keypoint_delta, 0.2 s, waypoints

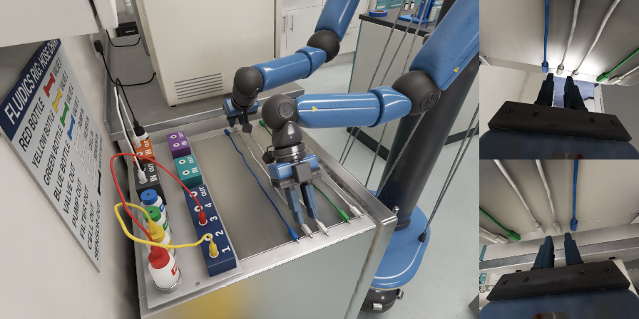R -43 473 812, -20 82 54, -94 0 -35, 23. L 108 472 401, 20 82 -53, 94 0 35, 23. Base. Camera 517, -4 62 79, 100 7 0

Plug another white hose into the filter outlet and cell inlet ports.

R504500489500500500500500500 L503500490501500501501500501 B500489500
